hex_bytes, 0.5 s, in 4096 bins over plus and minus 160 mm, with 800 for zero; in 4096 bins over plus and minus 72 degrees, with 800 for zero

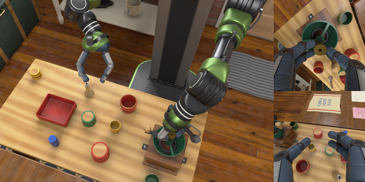R -123 721 476, -5 57 -82, -100 0 6, 38, tips 0 -28 145, 12 27 147, -12 27 147. L 135 781 303, 0 100 0, -85 0 -53, 23, tips 0 24 145, 12 -17 146, -12 -17 146. Base. Camera 990, 2 86 51, 100 -3 0

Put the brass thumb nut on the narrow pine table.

801802805800800800B2880080080080080080080080080080780D80C801809E93D468007E980F80080F80D80080680F800800800
